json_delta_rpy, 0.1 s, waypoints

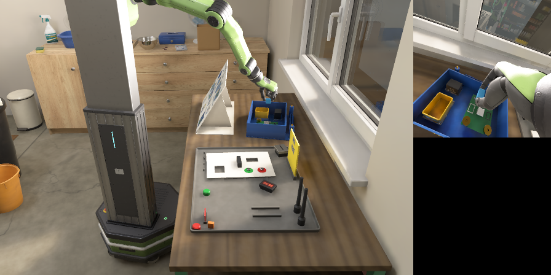R 145 -710 162, 26 0 -97, 0 -100 0, 12, tips 14 28 124, 15 64 125, 6 45 63, -10 43 55. Base. Camera -1429 -763 825, 85 20 -49, 22 -98 -2

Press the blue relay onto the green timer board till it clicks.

{"arm": {"position": {"x": 0.4, "y": -0.4, "z": -37.4}, "rotation": {"roll": 0.0, "pitch": 0.0, "yaw": -0.1}, "grip": 0.00, "thumb": {"thumb_x": 2.0, "thumb_y": 12.0, "thumb_z": -3.0}, "index": {"index_x": 1.8, "index_y": -10.7, "index_z": -3.0}, "middle": {"middle_x": 0.0, "middle_y": -0.8, "middle_z": 0.1}, "ring": {"ring_x": 0.0, "ring_y": -0.8, "ring_z": 0.7}}}
